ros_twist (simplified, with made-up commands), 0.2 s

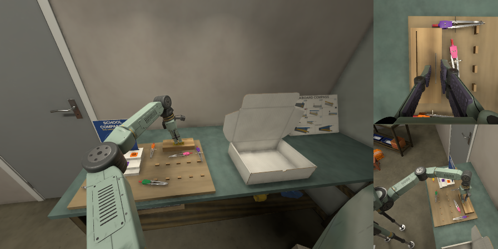R 780 -317 103, -12 -25 -96, -91 42 0, 20. Base. Camera 233 -47 563, 73 -45 -51, -52 -85 0

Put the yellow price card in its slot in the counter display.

twist: {linear: {x: 0.000, y: -0.001, z: -0.058}, angular: {x: 0.00, y: 0.00, z: 0.00}}
gripper: {position: 0.020}
cmd_vel: {linear: {x: 0.000, y: 0.000}, angular: {z: 0.00}}
